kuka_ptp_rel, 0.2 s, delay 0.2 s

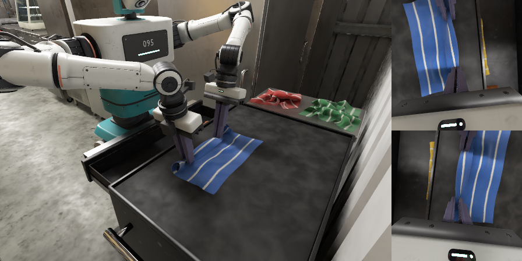R joints 106 46 -109 107 -76 68 -33, 453 -157 977, 3 21 -98, 100 -1 3, 11. L joints 109 19 -113 97 -70 60 -21, 454 8 977, 3 -21 -98, -100 0 -3, 4. Torso joints 401. Base. Camera 780 -538 1382, -52 67 -53, 79 61 0

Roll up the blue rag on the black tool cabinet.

R: PTP_REL {A1 0.50, A2 1.04, A3 0.55, A4 2.34, A5 1.86, A6 1.74, A7 1.29}
R: GRIP(5.5)
L: PTP_REL {A1 0.33, A2 1.21, A3 0.86, A4 2.48, A5 1.66, A6 0.89, A7 0.99}
L: GRIP(6.0)
